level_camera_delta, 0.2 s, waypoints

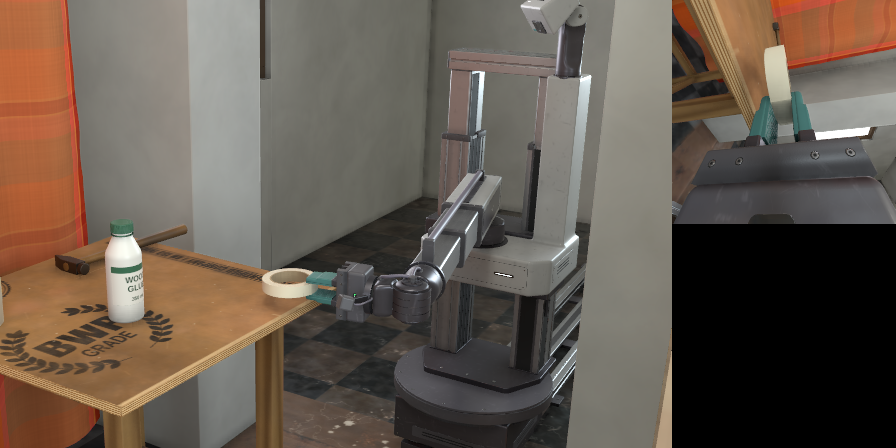R -26 579 1509, -94 0 35, 0 -100 0, 20. Camera 624, 1 29 96, 100 -2 0

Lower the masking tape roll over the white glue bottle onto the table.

R500451500499498500480
